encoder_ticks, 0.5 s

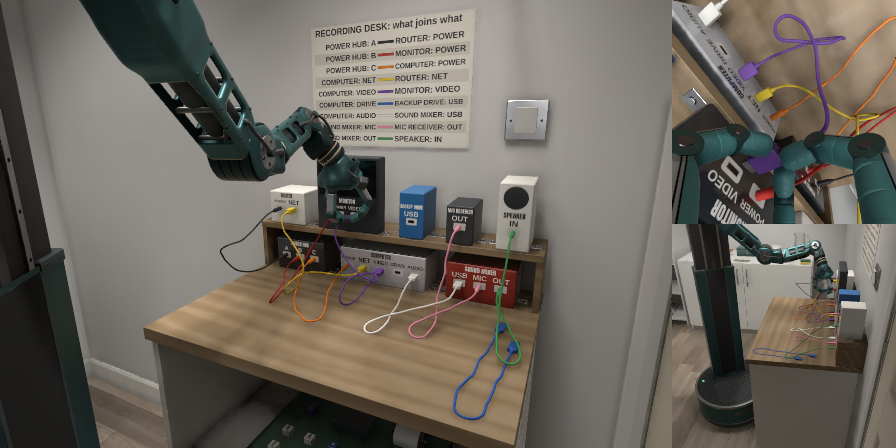R joints -68 40 64 -39 -81 -106, 356 503 169, 8 15 -99, -99 8 -7, 13, tips 0 -20 138, 5 3 131, -16 9 139. Torso joints 770. Base. Camera 261 -478 430, 8 96 -26, 100 -8 -2
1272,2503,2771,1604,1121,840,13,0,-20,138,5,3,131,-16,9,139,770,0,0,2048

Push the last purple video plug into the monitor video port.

1273,2521,2724,1601,1145,858,0,0,-10,132,6,3,131,-3,2,129,770,0,0,2048
